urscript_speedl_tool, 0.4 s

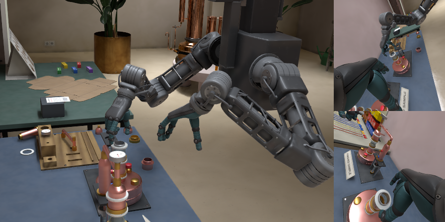R -138 607 1360, 1 100 3, -51 3 -86, 53, tips 17 2 122, 17 94 123, 6 44 93, -10 40 66. L 71 518 1149, 0 100 0, 82 0 -58, 96, tips 15 12 123, 21 -106 124, 4 -106 125, -13 -107 122. Base. Camera 851, 2 35 94, 100 -5 0

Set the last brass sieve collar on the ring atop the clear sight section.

speedl(in_tool([0.000, 0.000, 0.000, 0.00, 0.00, 0.00]), a=5) # right
rq_move(0) # right
set_thumb([-0.006, -0.020, -0.001]) # right
set_index([0.012, 0.020, -0.001]) # right
set_middle([0.003, 0.113, 0.037]) # right
set_ring([0.000, 0.000, 0.000]) # right
speedl(in_tool([0.000, 0.000, 0.000, 0.00, 0.00, 0.00]), a=5) # left
rq_move(0) # left
set_thumb([0.000, 0.000, 0.000]) # left
set_index([0.000, 0.000, 0.000]) # left
set_middle([0.000, 0.000, 0.000]) # left
set_ring([0.000, 0.000, 0.000]) # left
set_base([0.000, 0.000, 0.000])
